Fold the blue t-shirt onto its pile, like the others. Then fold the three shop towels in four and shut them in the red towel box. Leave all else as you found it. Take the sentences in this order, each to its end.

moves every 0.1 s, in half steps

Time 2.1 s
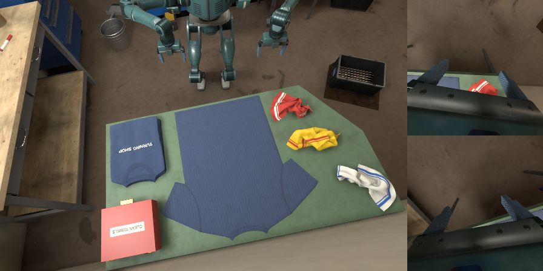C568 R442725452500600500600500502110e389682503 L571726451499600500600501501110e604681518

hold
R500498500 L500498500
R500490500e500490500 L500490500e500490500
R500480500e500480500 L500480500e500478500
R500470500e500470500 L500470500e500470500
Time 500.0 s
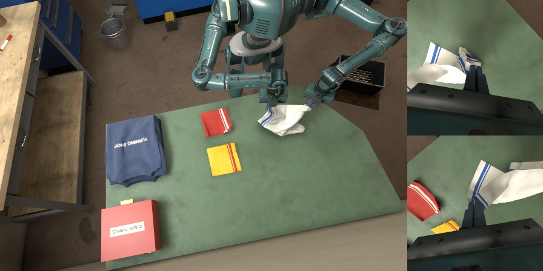C568 R558724372501600500600499494001e485680384 L609729372500600500588500452002e670666417

R481448472500488502500 L508438480500538500500
R483446470500488500500 L508438480500538500500
R483444468500488500500 L506436478500538498500
R485442464496490500500 L503436476498536496500
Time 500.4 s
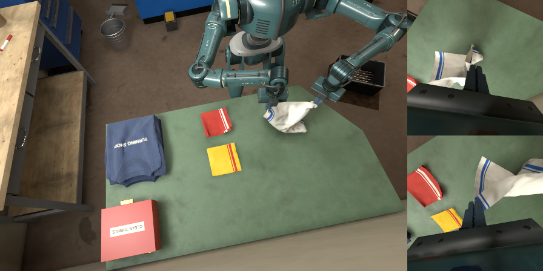C568 R554712365500600500600500502001e483674384 L611714368500600499571499429002e669661416

R487440464494492500500e498460498 L503434474496536496500e488466494
R489436460492492500500e498444498 L503430474494538496500e488460496
R491434458492492500500e500444500 L503430474492538496500
R493432454492492498500e504452500 L503430470492536496500
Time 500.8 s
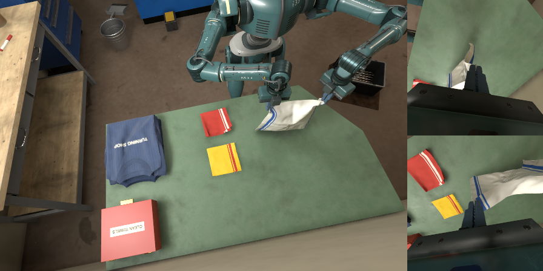C568 R552698356501600494600500508001e483663383 L611699362502600494548494413002e666653415

R495434450490490498500 L501432466492536496500
R493442448490490500500e508456502 L501438464494538496500
R493448444490492500500e512454502 L503446460492536496500
R495456438490494500500e518468500 L503456452492528496500
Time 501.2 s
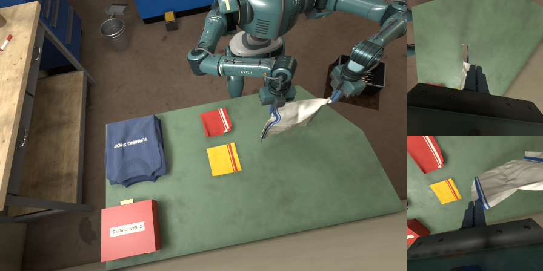C568 R551685344502599488599500515001e485654383 L612686353502599488523487403002e662647413

R492464432492496500500e524478497 L503464444492520496500
R492472422492498498500e526484497 L500472428490512498500
R492478416490498498500 L500476418490504498500
R494486430492500500500 L500482428492500498500
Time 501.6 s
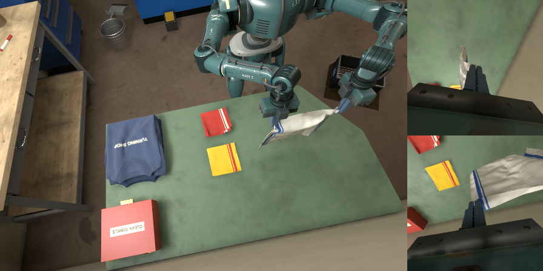C568 R549679327503598482599500517001e491650382 L612680338503598482516482403002e652644409

R495494448494500500500 L501490448494500498500
R497498474 L501496472
hold
R500500500498500500500 L500502500498500500500
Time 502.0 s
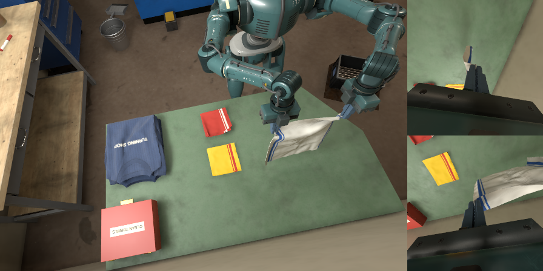C568 R549678322503598480599500517001e495649382 L612679332503598480516480403002e646644406

hold
R500500500 L500500500
hold
hold
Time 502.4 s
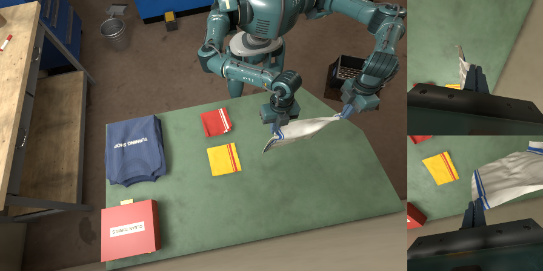C568 R549678322503598479599500516001e495649382 L612679332503598479516479403002e647644407

L498498500
hold
hold
hold
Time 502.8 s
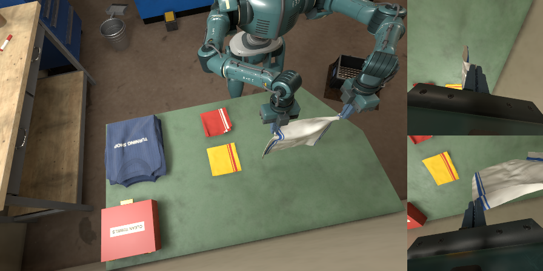C568 R549678322503598479599500516001e495649382 L612679332503598479516479403002e647644407

hold
hold
hold
hold
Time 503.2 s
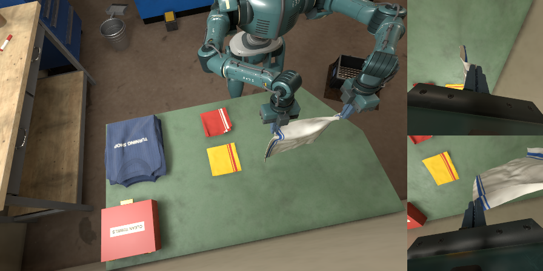C568 R549678322503598479599500516001e495649382 L612679332503598479516479403002e647644407

hold
hold
hold
hold
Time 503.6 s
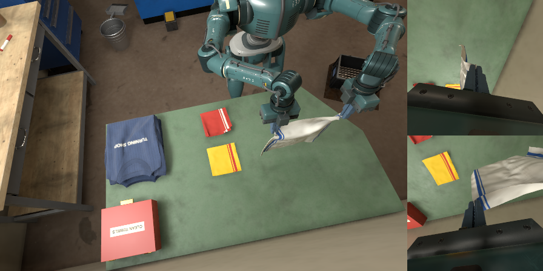C568 R549678322503598479599500516001e495649382 L612679332503598479516479403002e647644407

hold
hold
hold
hold
